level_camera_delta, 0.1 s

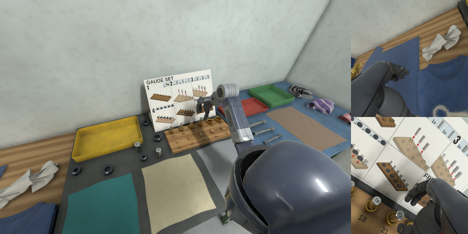R 152 491 581, -2 100 1, -35 -2 94, 43, tips 15 18 125, 23 76 126, 6 76 125, -10 40 66, -21 39 60. L -556 378 -52, 0 100 0, 72 0 -69, 96, tips 15 12 123, 21 -106 124, 4 -106 125, -13 -107 122, -28 -104 102. Base. Head -34 41. Camera 601, 0 66 75, 100 0 0

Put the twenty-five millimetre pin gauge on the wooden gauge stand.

R498499497500500500501t500500500i499501500m500500500r500500500l500500500 B500500500
